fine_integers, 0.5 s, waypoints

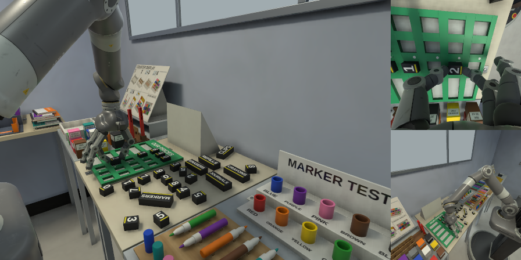R 466 355 898, -8 1 -100, -99 13 8, 29, tips 0 -29 175, 30 94 176, 0 24 178, -30 100 175. Base. Camera 152 -437 1253, 64 70 -32, 73 -68 -3
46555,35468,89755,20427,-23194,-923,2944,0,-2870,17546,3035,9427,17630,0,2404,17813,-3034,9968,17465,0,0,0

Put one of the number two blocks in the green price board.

46555,35468,89155,20428,-23193,-926,1468,0,-2567,17543,3034,9417,17632,0,1907,17715,-3034,9928,17486,-3,-1,-4
